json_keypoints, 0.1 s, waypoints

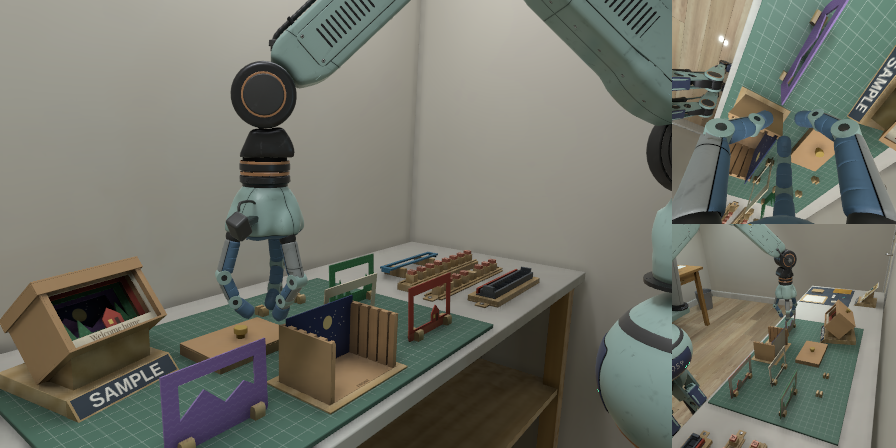R 385 365 137, 0 -1 -100, 100 0 0, 29, tips 0 -23 146, 19 11 146, -19 11 146. Base. Camera -72 778 349, 63 -75 -17, -76 -65 2
{"arm": {"points": [385.3, 365.9, 257.2, 360.2, 365.2, 137.3, 409.5, 365.4, 137.2], "thumb": [0.0, -22.8, 146.5], "index": [19.4, 11.5, 146.4], "middle": [-19.4, 11.5, 146.4]}, "base": [0.0, 0.0, 0.000]}

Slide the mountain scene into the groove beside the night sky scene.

{"arm": {"points": [379.2, 441.4, 252.4, 353.8, 441.3, 132.5, 403.8, 441.4, 132.3], "thumb": [0.0, -22.6, 146.4], "index": [19.2, 11.5, 146.4], "middle": [-19.2, 11.5, 146.5]}, "base": [0.3, 0.5, 0.000]}
